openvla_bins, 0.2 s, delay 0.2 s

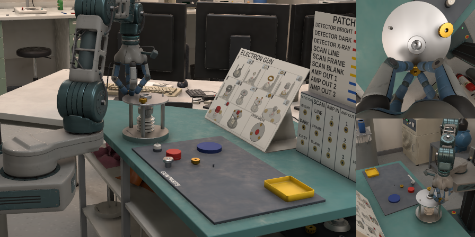R -163 -99 1932, -2 96 29, -97 5 -23, 21, tips 0 -20 156, 20 0 156, 0 19 156, -20 0 156. Base. Camera 625, 2 -96 -29

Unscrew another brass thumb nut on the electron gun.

128 128 128 129 123 126 9 128 128 128 128 128 128 128 128 128 128 128 128 128 128 128
